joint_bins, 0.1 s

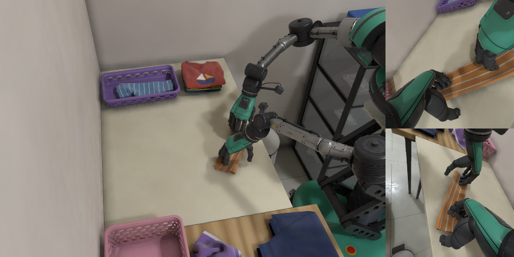R joints 64 56 -64 103 71 -65 -3, 508 -193 784, -15 -15 -98, 69 69 -22, 55, tips 15 12 125, 21 82 125, 4 82 125, -13 82 121, -28 84 109. L joints 93 14 -100 75 66 -56 45, 583 -43 783, -15 7 -99, -90 41 17, 62, tips 15 -8 124, 21 -86 125, 4 -86 125, -12 -86 121, -27 -87 110. Torso joints 199. Base. Camera 918 780 1772, -14 -70 -69, -98 20 0

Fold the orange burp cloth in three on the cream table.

126 131 128 133 123 129 140 147 128 128 128 128 128 128 128 128 128 128 128 128 128 128 128 127 126 129 124 132 130 118 168 128 128 128 128 128 128 128 128 128 128 128 128 128 128 128 128 128 128 128
